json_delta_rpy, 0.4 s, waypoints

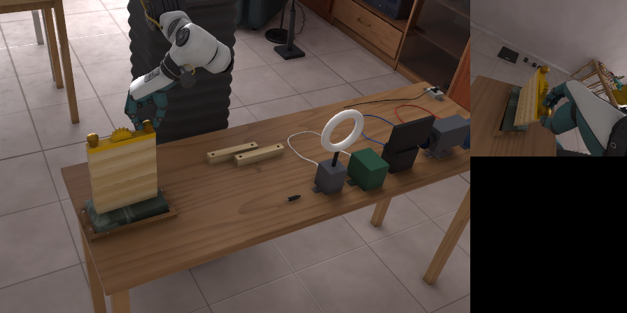R 576 -326 268, 0 0 -100, -34 -94 0, 19, tips 15 29 124, 24 63 125, 6 63 125, -10 42 56, -22 42 51. Base. Camera 1500 -619 968, -67 39 -63, 44 89 8

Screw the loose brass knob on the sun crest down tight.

{"arm": {"position": {"x": 0.2, "y": -0.5, "z": 0.0}, "rotation": {"roll": 0.0, "pitch": -0.3, "yaw": 5.9}, "grip": 0.28, "thumb": {"thumb_x": 0.0, "thumb_y": -4.0, "thumb_z": 0.0}, "index": {"index_x": -0.1, "index_y": 3.8, "index_z": -0.1}, "middle": {"middle_x": 0.0, "middle_y": 3.8, "middle_z": 0.1}, "ring": {"ring_x": -0.1, "ring_y": -0.3, "ring_z": 0.0}, "little": {"little_x": 0.7, "little_y": -0.8, "little_z": -0.2}}}
